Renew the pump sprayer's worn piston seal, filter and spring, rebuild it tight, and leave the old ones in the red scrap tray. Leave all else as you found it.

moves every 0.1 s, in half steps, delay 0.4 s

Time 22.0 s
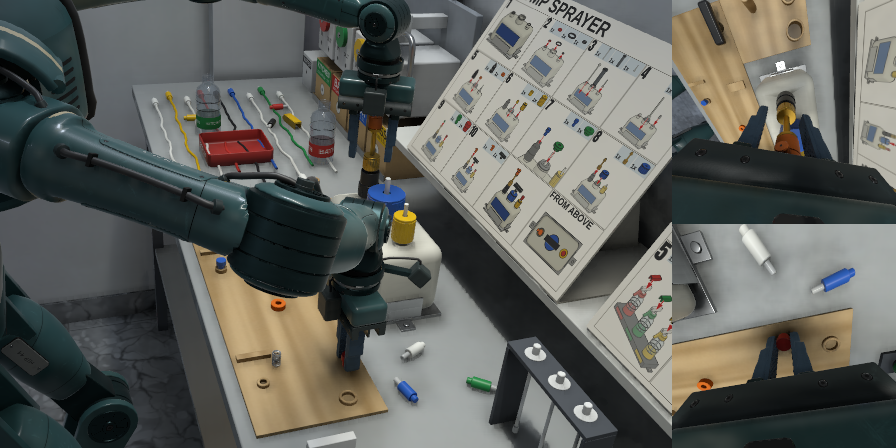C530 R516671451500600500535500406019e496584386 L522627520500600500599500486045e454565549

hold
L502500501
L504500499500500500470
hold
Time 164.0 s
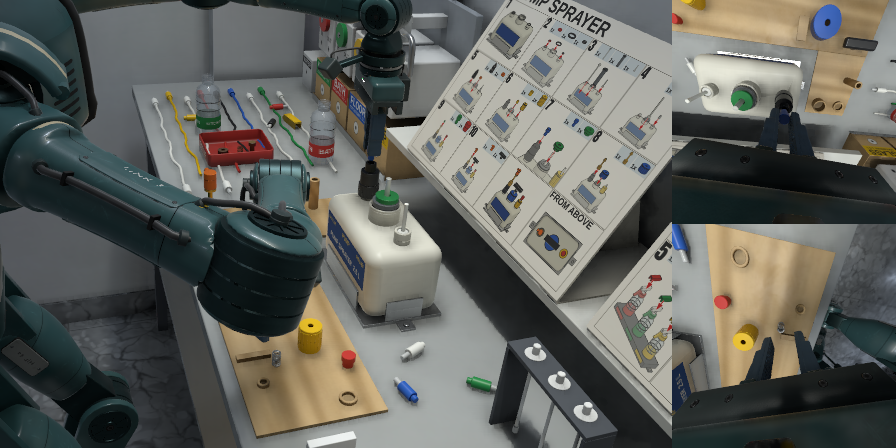C530 R490658448500600500426500432030e491585375 L523625520500600500478500598014e454568549

L500512500
L500512500
L501510498
hold
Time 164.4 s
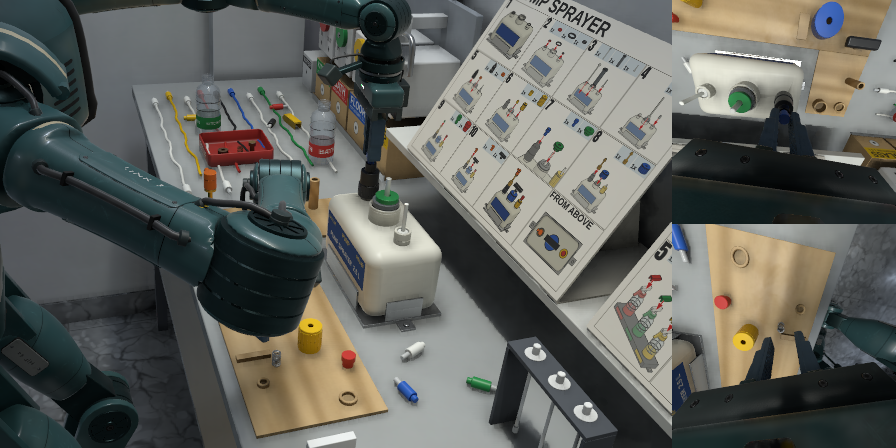C530 R490658448500600500426500432030e491585375 L523628520501600500478500598014e454569550

hold
R502506501 L500502500500500500517
R506530502
R508554503
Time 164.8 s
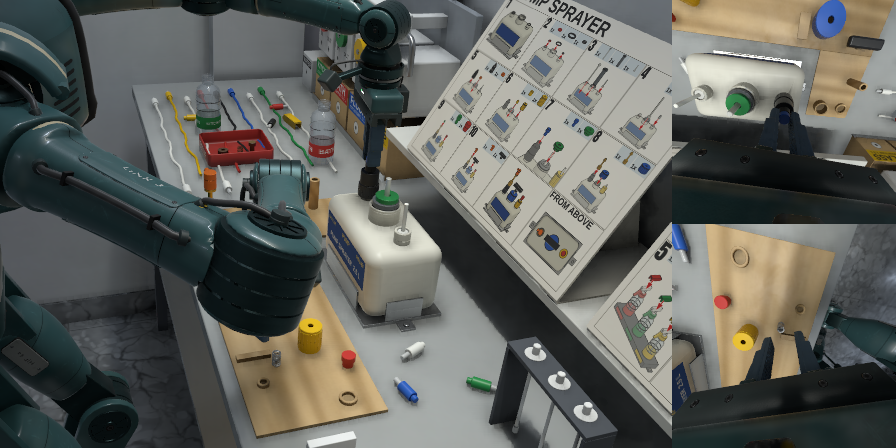C530 R490658448500600500426500432030e491585375 L523629520500600500478500598015e454570549

R505558504 L500500500
R502546501501500498479
R500526500
R498510499500500500500
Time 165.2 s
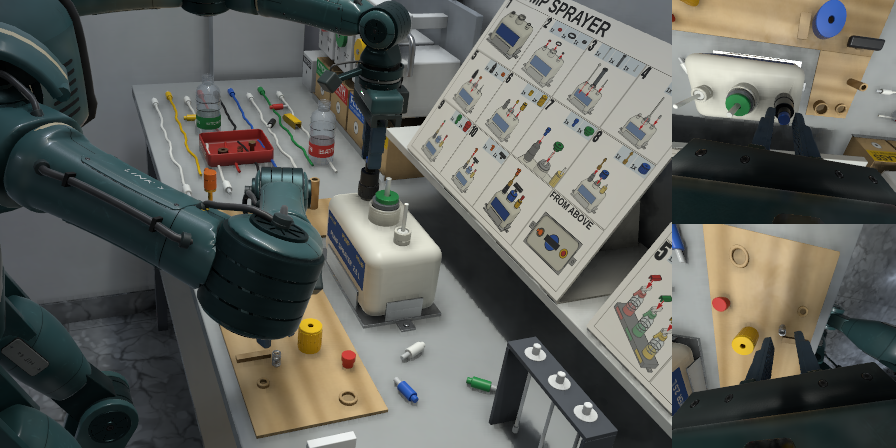C530 R491662449500600500426500432030e491586376 L523630520500600500478500598030e454570549

R500500500
hold
hold
R502496501 L498496499
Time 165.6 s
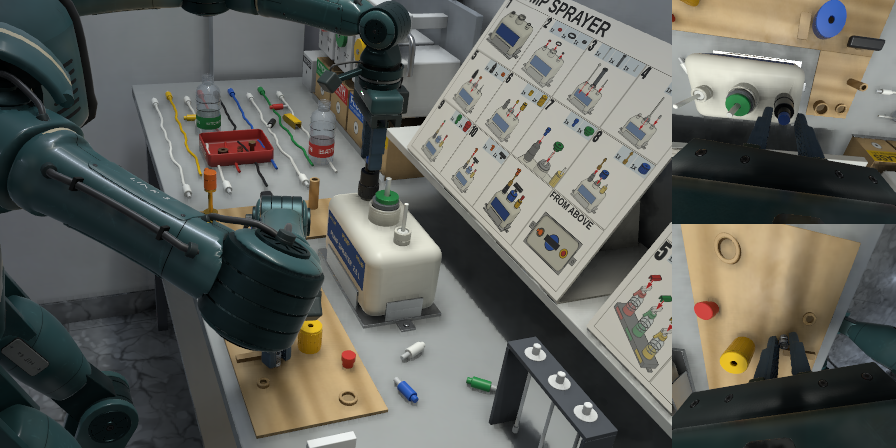C530 R492670449500600501426501432012e491591378 L523630520500600500478500598031e454570550

R502474501 L496478501
R503448503 L489464502500498500538
R516424514 L466482505500492500500
R533410527 L439514510500484500500e468496561
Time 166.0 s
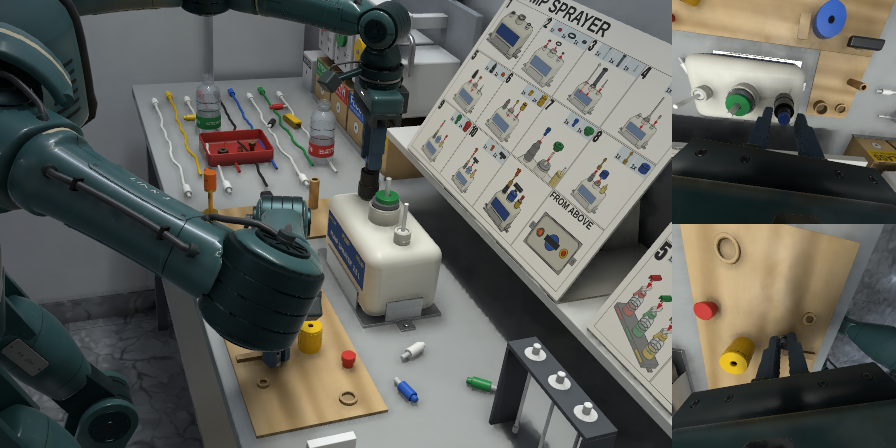C530 R492670449500600500426500432012e491591378 L523630520500600500478500598031e454570550

R549406541 L421546514500480500500e460506571
R557410548 L412566515500478500500e456518569
R564416553 L410578512499478502500e454526562
R568420554e522460557 L412580513499478502500
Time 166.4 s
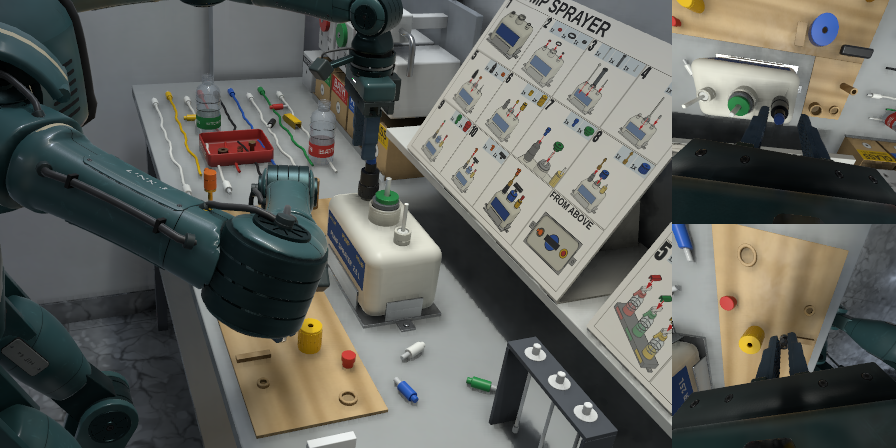C530 R494658451500600501426501432012e492587377 L518626520501600500474500597046e452568553

R571424557 L414582514499480502500
R574428561 L421578512500480500500
R577436564 L437564509500484500500
R579442563 L456544505500490500500
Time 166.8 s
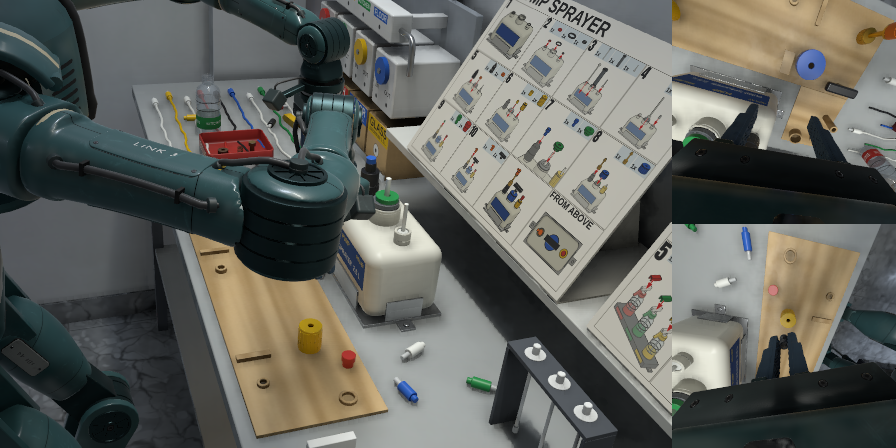C530 R506639461500600500427500432012e496579385 L499640523501600500459500591070e442571568

R578460562 L476524502
R571480557 L493508502499498502500
R550508539
R527528520
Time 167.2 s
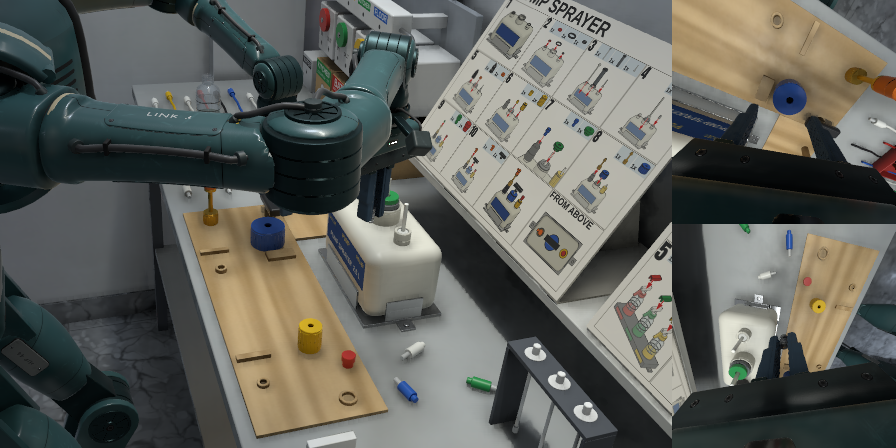C530 R522624475499600500427500432012e500571401 L484655525501600500447500585069e434578576

R511528506
hold
hold
hold
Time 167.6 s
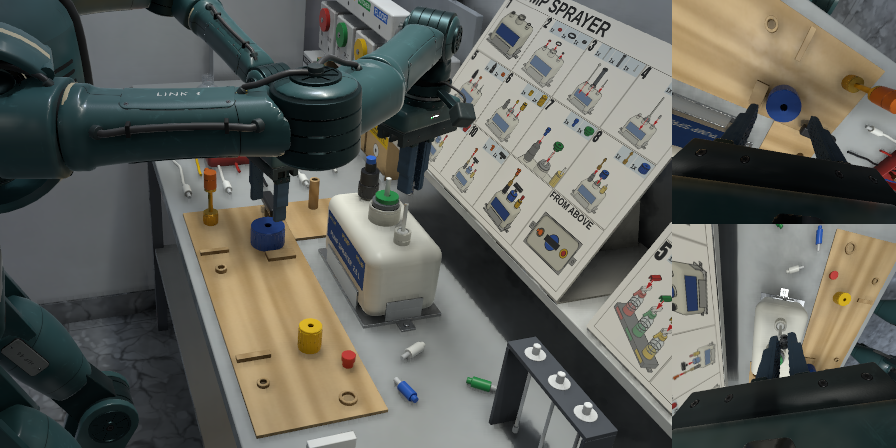C530 R534621485499600500427500432012e500569418 L482657525500600500446500584069e432579577

hold
R497502503
R495504507
R495504509
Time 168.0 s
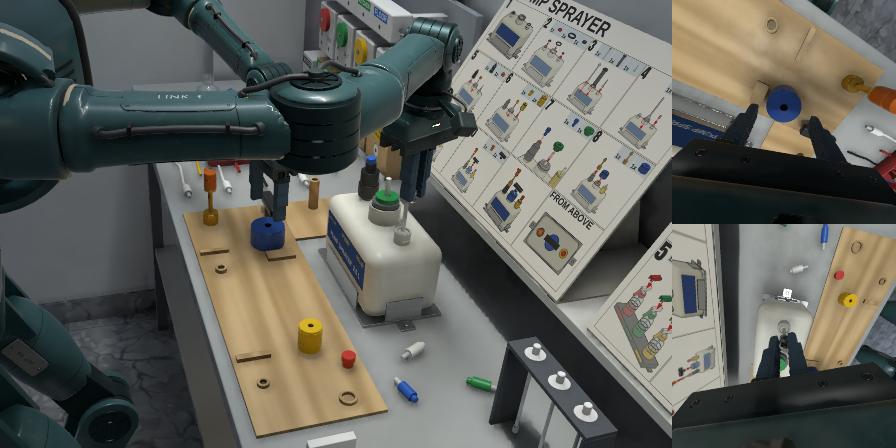C530 R535623486500600500427500432012e500571419 L482657525500600500446500584069e433579577

R495504507
R495502507
R496504505
R499508504
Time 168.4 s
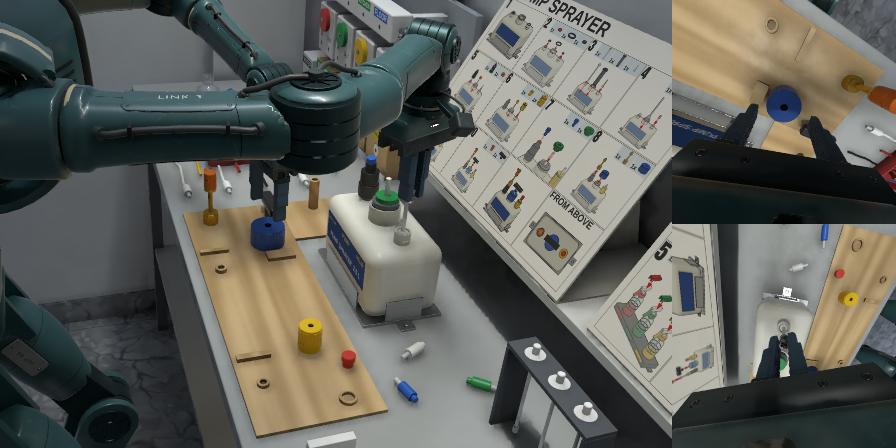C530 R535624487500600500427500432012e500571420 L482657525500600500446500584069e433579577

R500512500
R500512500
R500510500
R500510500
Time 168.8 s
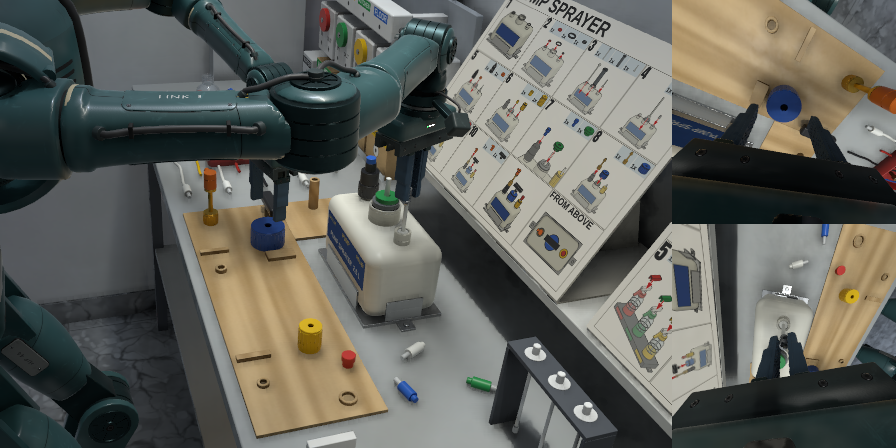C530 R534625488500600500427500432012e500572420 L482656525500600500446500584069e433579577

R500508500
hold
hold
hold
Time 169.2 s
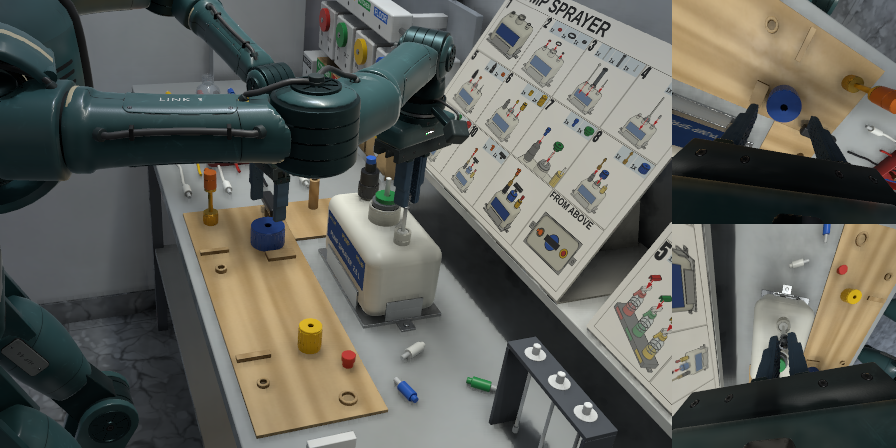C530 R534627488500600500427500432012e500573421 L482656525500600500446500584069e433579577

R500524500
R500546500
R500546500
R500528500
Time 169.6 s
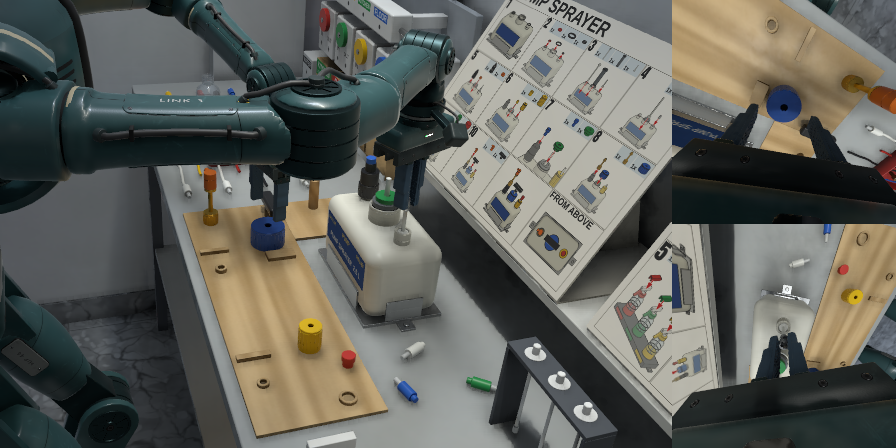C530 R534628488500600500427500432012e500573421 L482657525500600500446500584069e433579577

R500514500
R500504500500500500518
hold
hold
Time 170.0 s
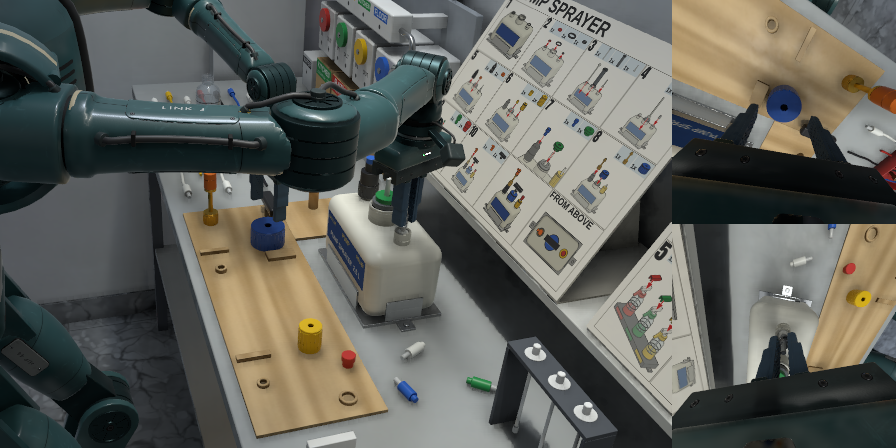C530 R534636488500600500427500432012e500577421 L482657525500600500446500584069e433579577

hold
R500494500 L500504500
R498468499 L502526501
R495442496500500500514 L501550503
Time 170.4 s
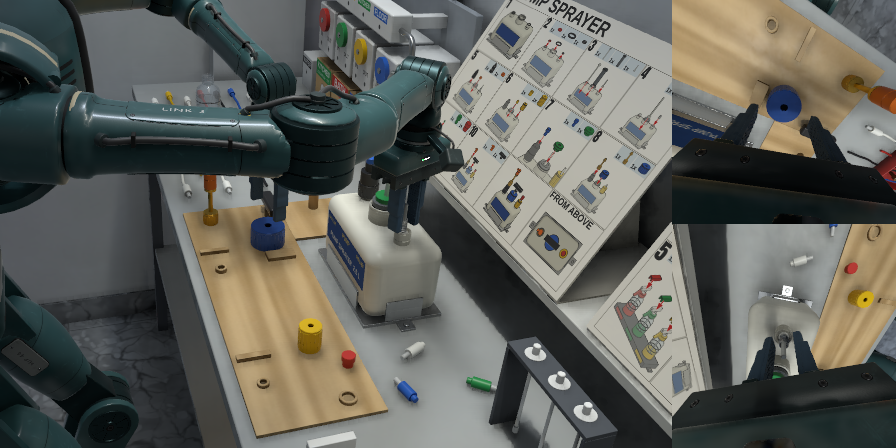C530 R534637488500600500427500432030e500578421 L482657525500600500446500584069e433579577

R479436482 L501560503
R462450465 L500554500501500498479
R441494445 L500532500
R426540433
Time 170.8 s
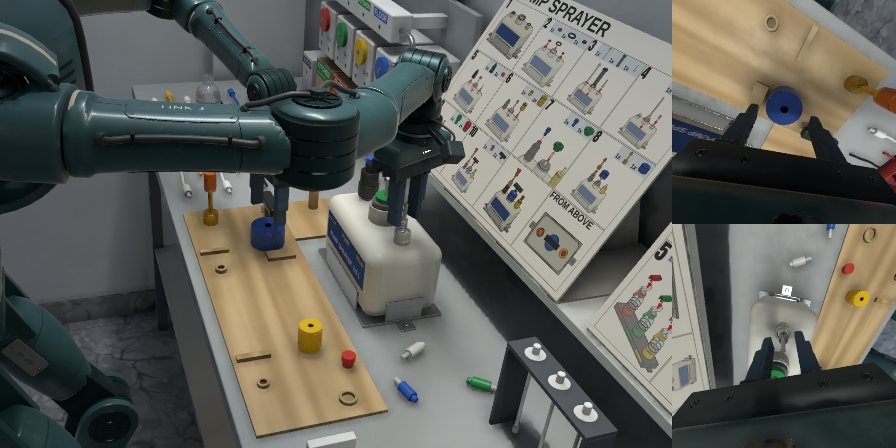C530 R534632488500600500427501432030e500576421 L482660525500600500446500584069e433580577

R423574432
R428586436
R431594439
R435592445e484534445
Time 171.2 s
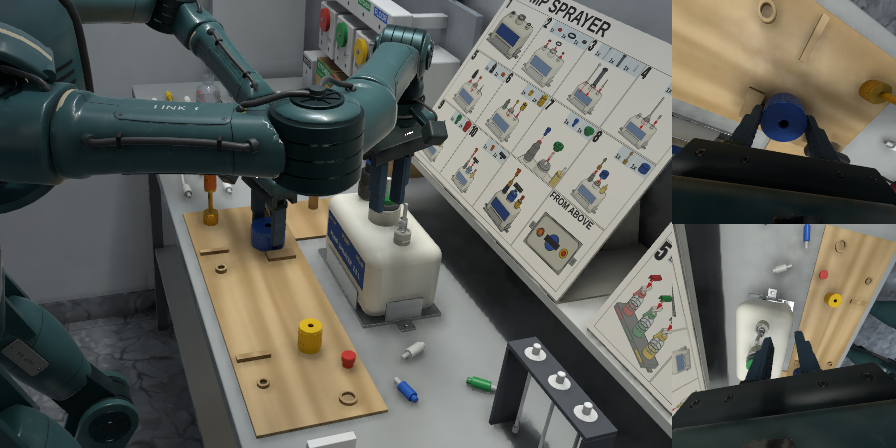C530 R524626479501600500427501432034e501572410 L482669526501600500446500584057e433586576

R450576456
R465556468 L502496501
R481530482 L503476499
L505448498500496500500
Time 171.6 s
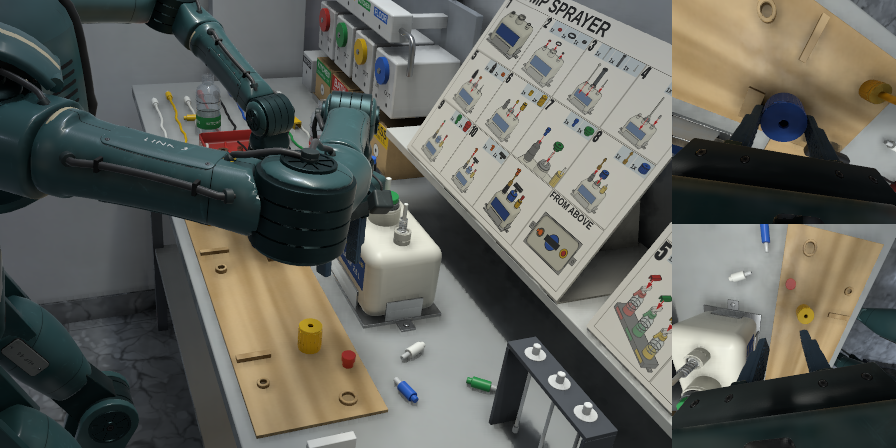C530 R509645465501600500427501432044e498580393 L482669526501600500446500584057e433586576

R500500500 L515424493500482500500e506462500
L526410488500470500500e513454494
L538406482500458500500e520454486
L546410478500448500500
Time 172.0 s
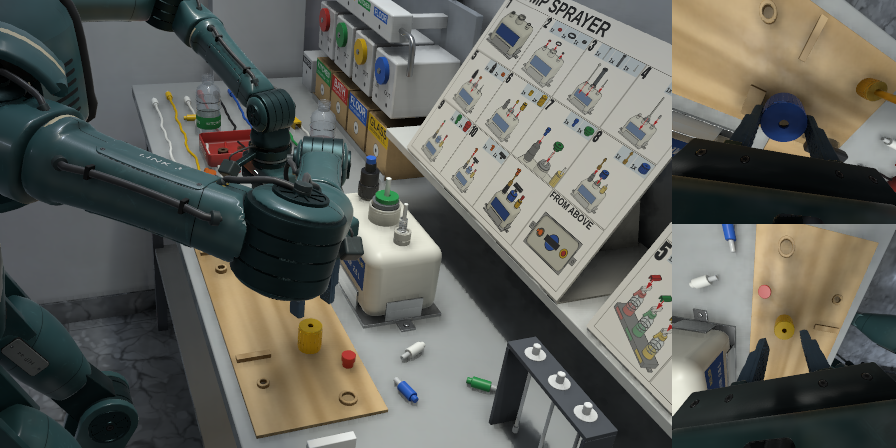C530 R503655459500600500426500432044e496584386 L482666526501600500446500584057e433585576

L551416476500442500500
L554420475500440500500
L556426475500438500500
L558432474501436498500
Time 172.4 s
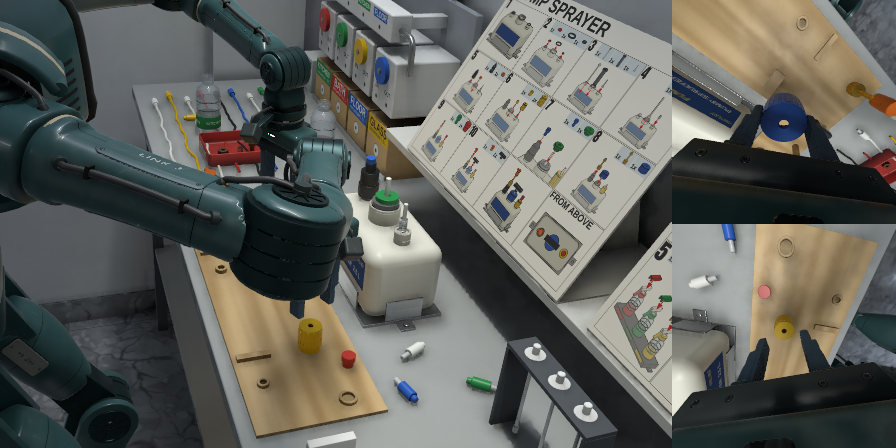C530 R503655459500600500426500432044e496584386 L487649523501600500430500571057e436576575

L559436472501434498500e533468450
L561438471499432497500e533464444
L563446472501428498500
L563456472501426498500
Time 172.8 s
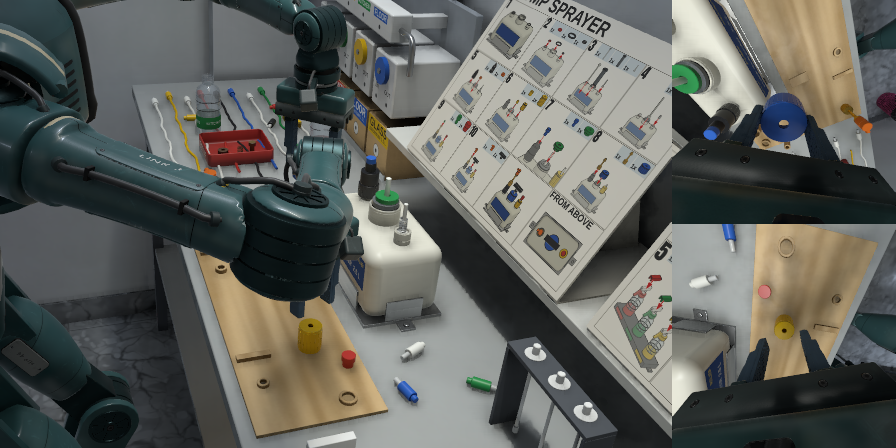C530 R503655459500600500426500432044e496584386 L501630518500600500404499528057e443570567

L563474472501430498500
L558494474501436498500
L540520483501456498500
L520534492501478498500
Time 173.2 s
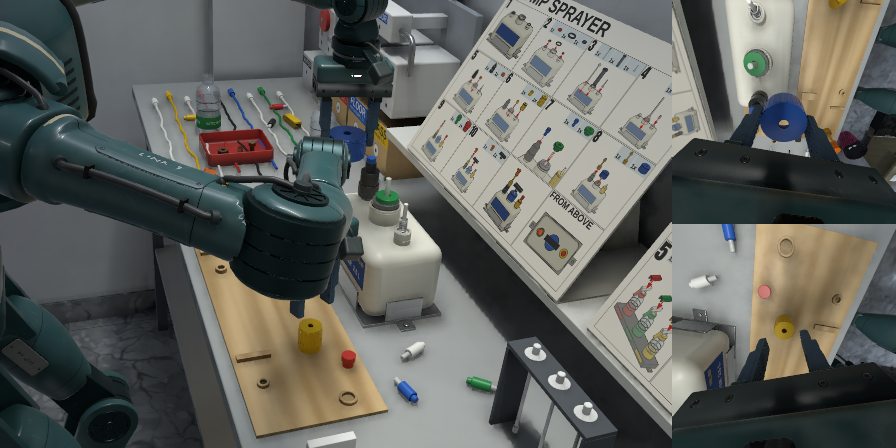C530 R503655459500600500426500432044e496584386 L514618512499600500403499476057e450563555

L507528498501492498500
hold
hold
hold
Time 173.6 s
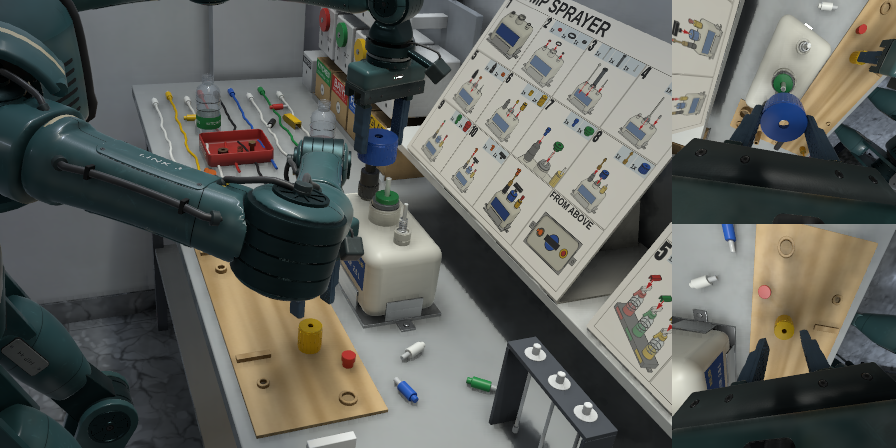C530 R503655459500600500426500432044e496584386 L524618507499600500420500440057e457564540

hold
L503500497
L506502494
L507502492
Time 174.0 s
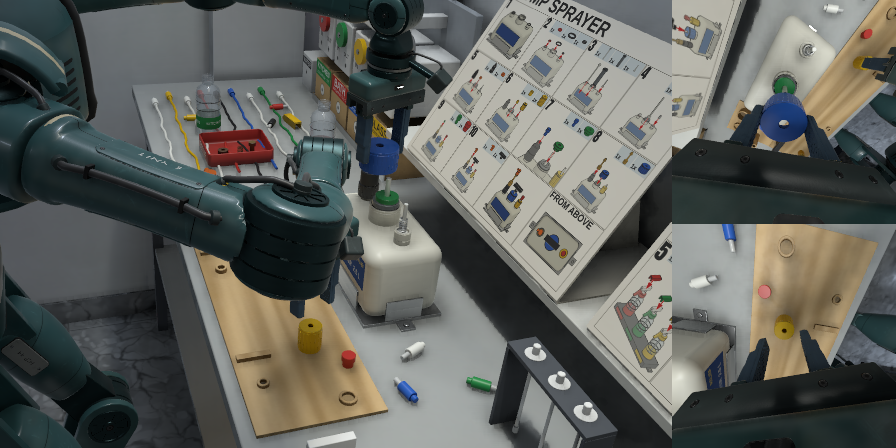C530 R503655459500600500426500432044e496584386 L525621507500600501421500439057e457565539

L507502492
L507502492
L506502494
L506502494
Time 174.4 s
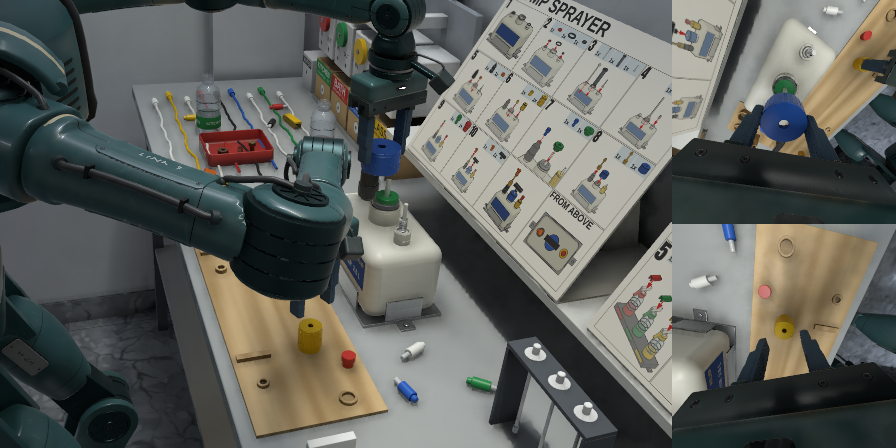C530 R503655459500600500426500432044e496584386 L526621507500600501421500439057e457566538

L507502492
L507502492
L506502494
L506506496
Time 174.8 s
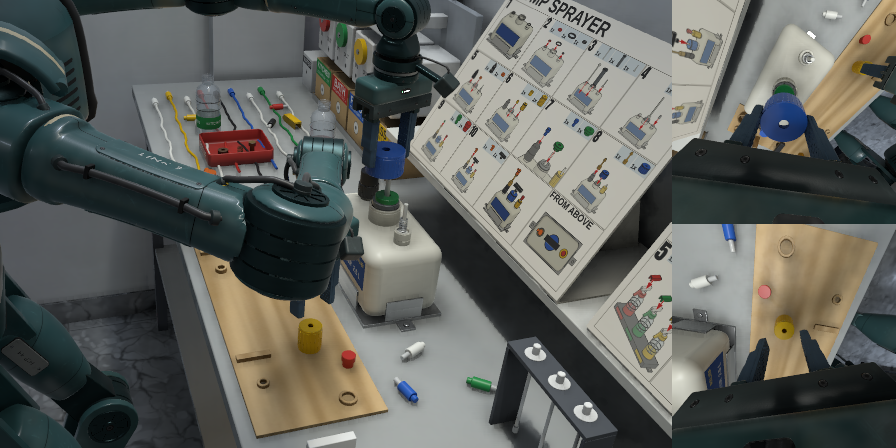C530 R503655459500600500426500432044e496584386 L527621505500600501421500439057e458566535

L503508499
L500510500
L500510500
L500510500
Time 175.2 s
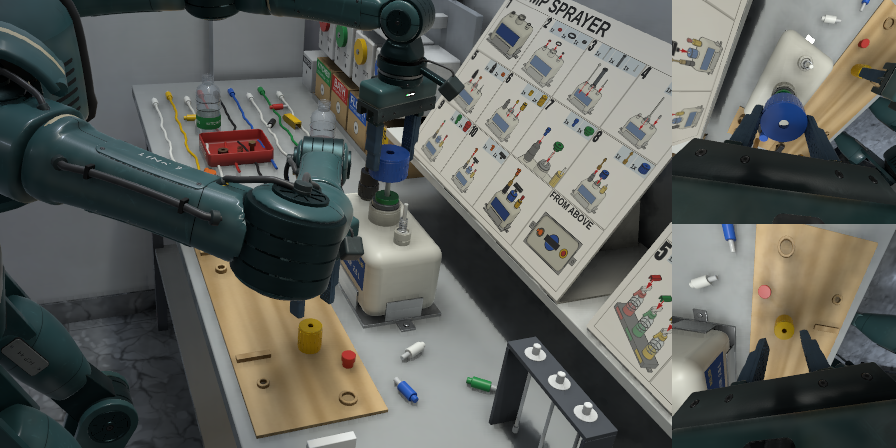C530 R503655459500600500426500432044e496584386 L529622504500600501421500439057e459567532

L500510500
L500512500
L500512500
L500512500
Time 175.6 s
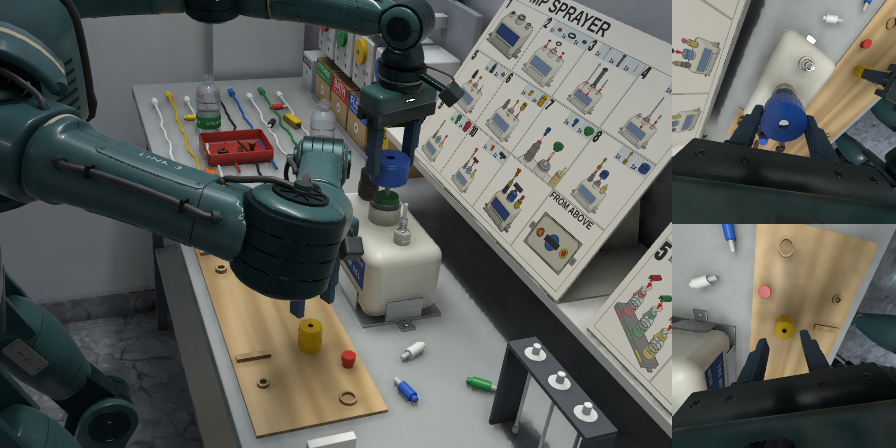C530 R503655459500600500426500432044e496584386 L529624504500600501421500439057e459568531

L500510500
L500510500
L500510500
L500510500
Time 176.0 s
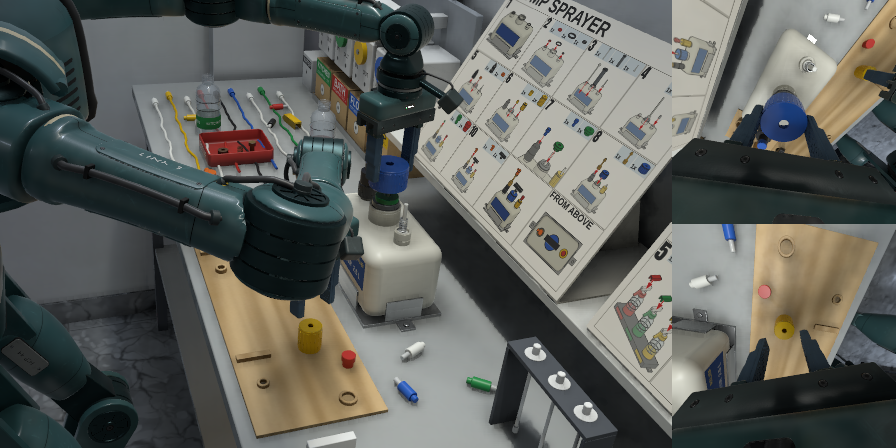C530 R503655459500600500426500432044e496584386 L529627503500600501421500439057e459569531

L500510500
L500512500e497498501
L500512500
L500510500
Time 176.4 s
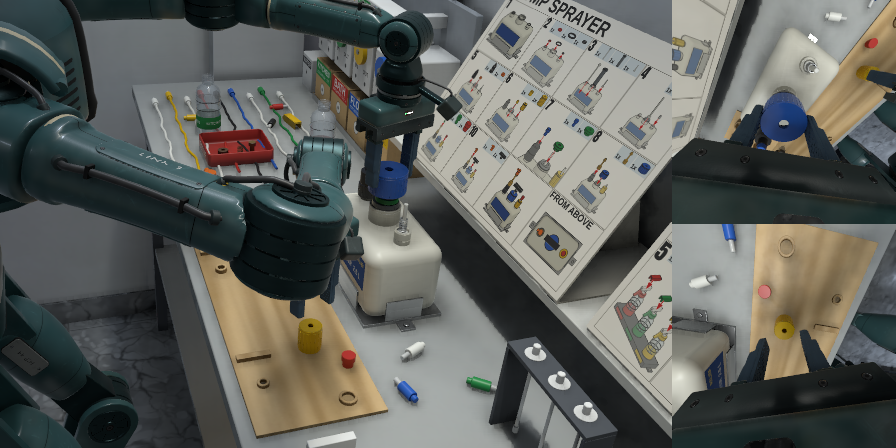C530 R503655459500600500426500432044e496584386 L529629503500600501421500439057e459571531

L500510500
L500510500
L500510500
L500510500
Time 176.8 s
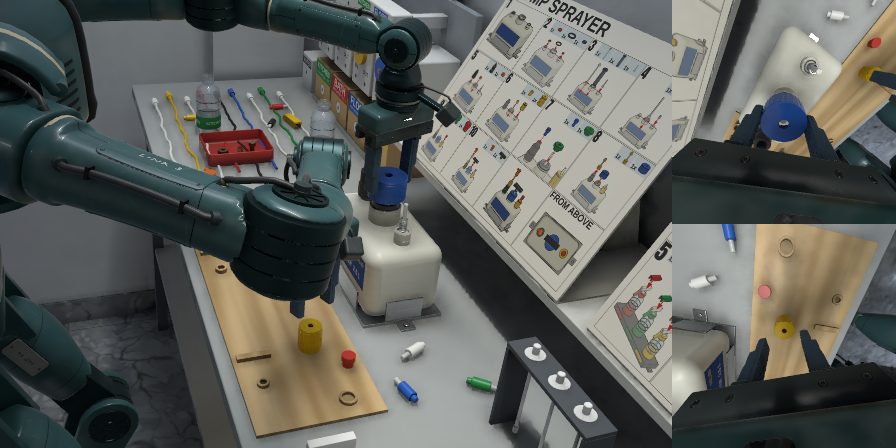C530 R503655459500600500426500432044e496584386 L529631503500600501421500439057e459571531

L500512500
L500512500
L500510500
L502510501
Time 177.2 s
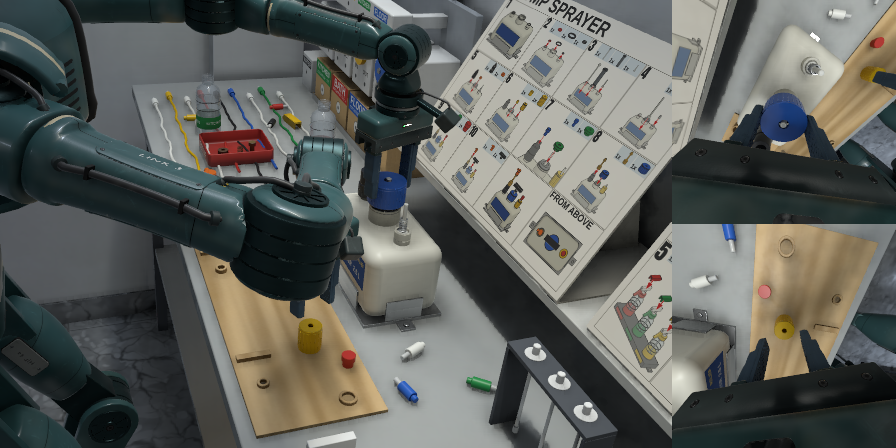C530 R503655459500600500426500432044e496584386 L529634503500600501421500439057e459572531

L500510500
hold
hold
L499506502500548500500
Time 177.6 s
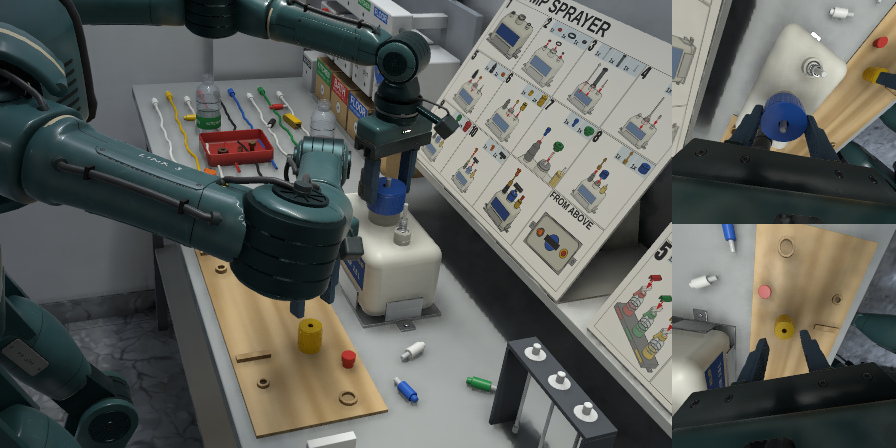C530 R503655459500600500426500432044e496584386 L529636503500600500421500439057e459574531

L499506502500594500500
L501506503500614500500
L502506501500616500500e502498501
L502506501500618500500
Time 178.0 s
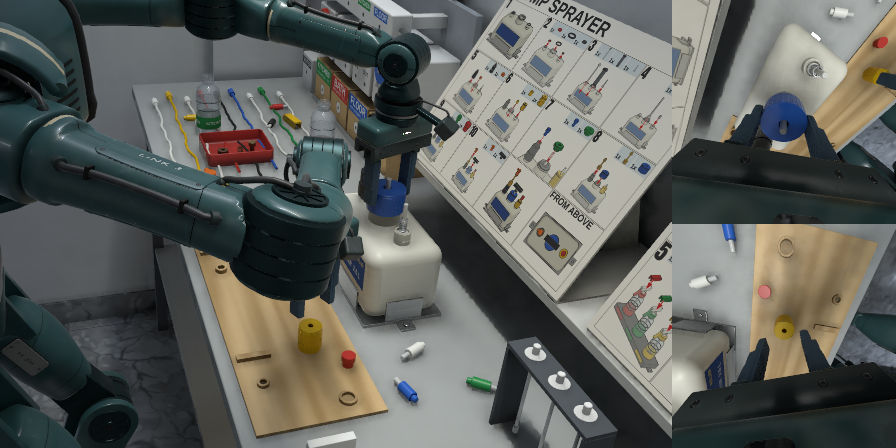C530 R503655459500600500426500432044e496584386 L529636503500600500419500442057e460574531

L502506501500618500500
L502506501499616502500
L502504501501616503500
L502504501501618503500e499500496
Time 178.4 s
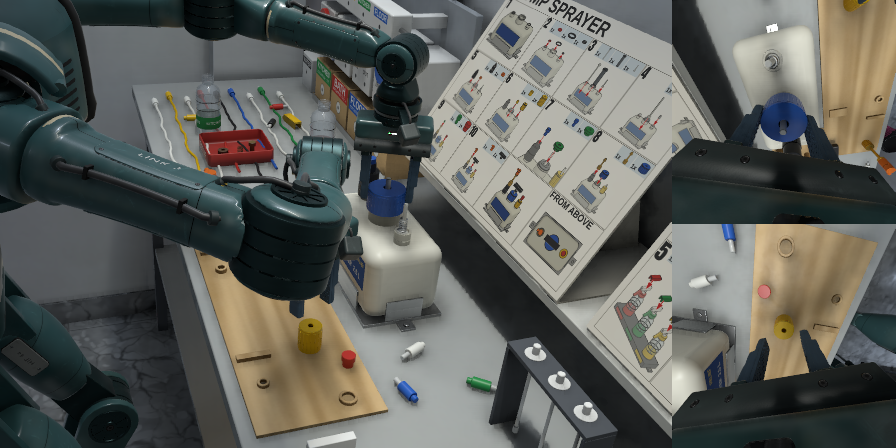C530 R502655459500600500426500432044e496584386 L529636503500600500402500521057e459574531

L502504501501618503500
L502504501502616501500
L502504501502616501500
L503504499502618501500e502498494
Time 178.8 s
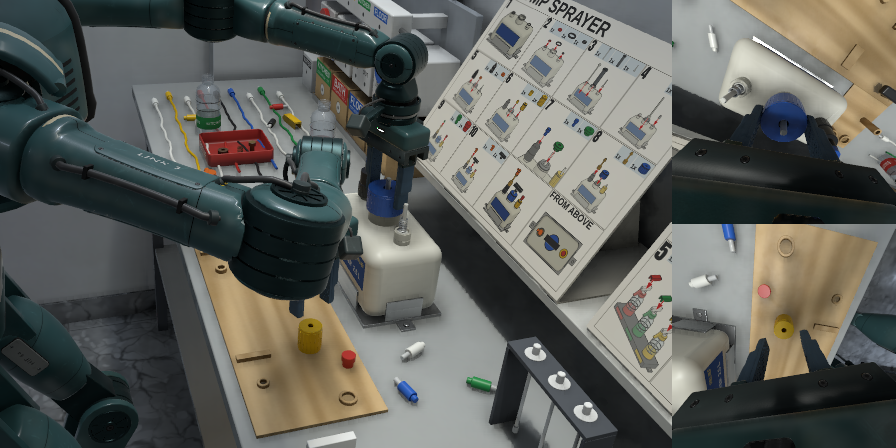C530 R502655459500600500426500432044e496584386 L528636503501600499451501587057e459575532

L503504499502618501500
L503504499502616501500
L503504499502616501500
L503502499502618501500e503498492
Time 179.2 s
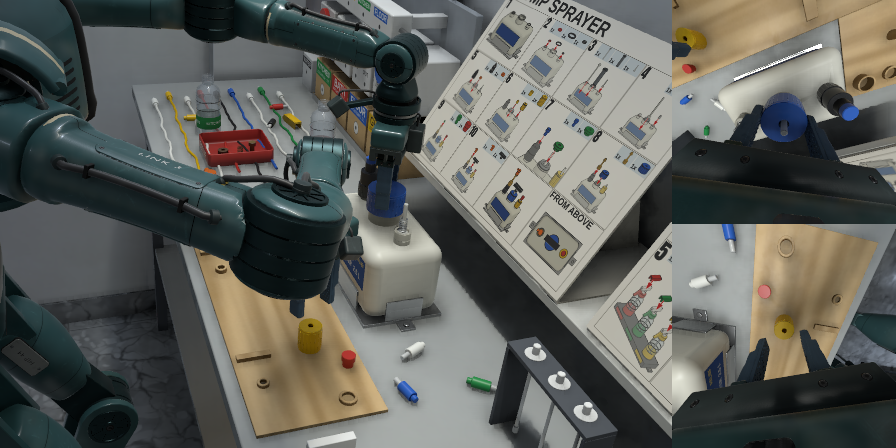C530 R502655459500600500426500432044e496584386 L528637504500600499534501594057e459576533

L503502499502618501500
L501502498499618502500
L501502498499618502500
L501502498499616502500e505498493
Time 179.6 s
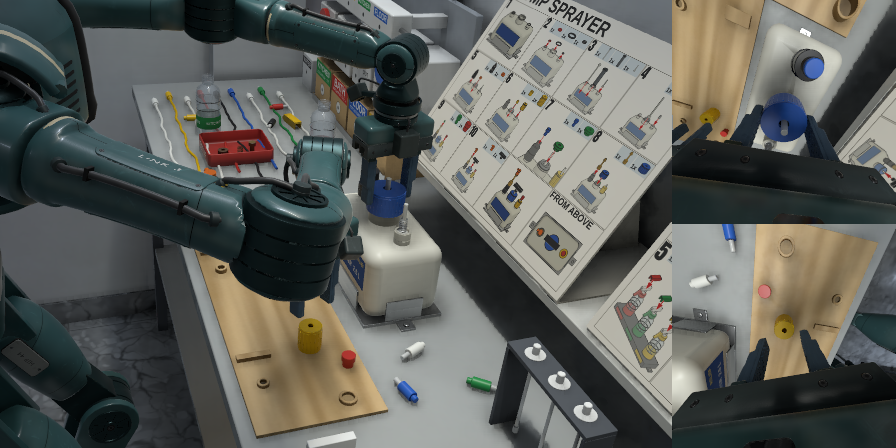C530 R502655459500600500426500432044e496585386 L529637504500600500593500536057e459576532

L501502498501616503500
L501502498501618503500
L499502497501618503500
L498502499501616503500
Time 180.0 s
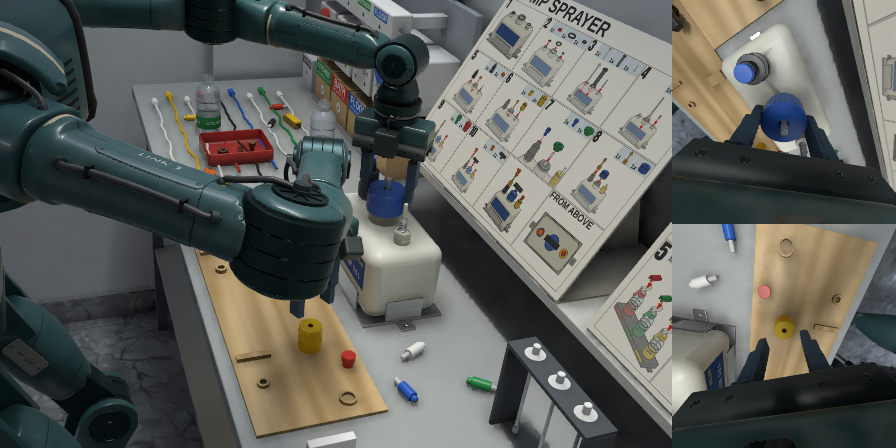C530 R503655459500600500426500432044e496584386 L529637504500600500588500452057e459576532

L498502499503608503500e500496494
L500500500503568503500
L500500500502526501513
hold
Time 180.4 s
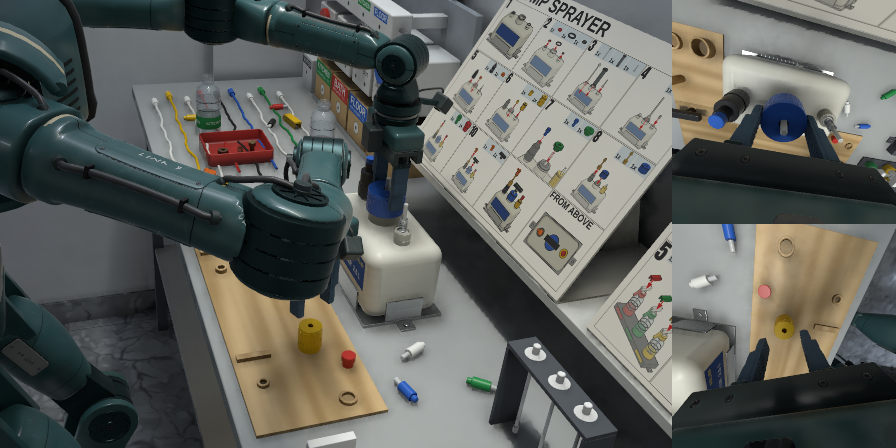C530 R503655459500600500426500432044e496584386 L529637504501600499532499405057e459576532

hold
L500500500502500501500
L500500500502492501500
L500500500500452500500
